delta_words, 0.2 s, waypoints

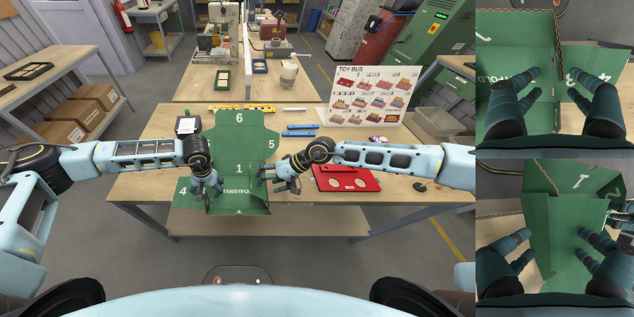R 105 509 286, -55 83 0, -83 -55 1, 64, tips 19 -40 124, 19 40 123, -19 40 123, -19 -40 124. L -108 532 269, 0 100 0, -100 0 1, 42, tips 19 29 131, 19 -29 131, -19 -29 131, -19 29 131. Base. Head 0 52. Camera 1446, 0 79 62, 100 0 0

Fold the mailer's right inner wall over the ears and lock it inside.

R down 1 away 1 tipaway 0 close 1t500500500i500500500m500499501 L right 1 down 6 tipaway 0 open 1t500500499i500499501m500499501r500500500 B500500500 E500500
